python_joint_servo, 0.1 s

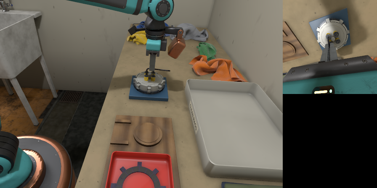R joints 2 4 99 1 76 27, 699 -17 122, 1 2 -100, 48 88 2, 4. Camera 421 -573 460, 31 73 -61, 93 -37 4
arm.servo_j([0.032, 0.075, 1.726, 0.016, 1.329, 0.465])
arm.gripper.move(0.004)

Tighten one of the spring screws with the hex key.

arm.servo_j([0.032, 0.071, 1.732, 0.002, 1.323, 0.677])
arm.gripper.move(0.000)
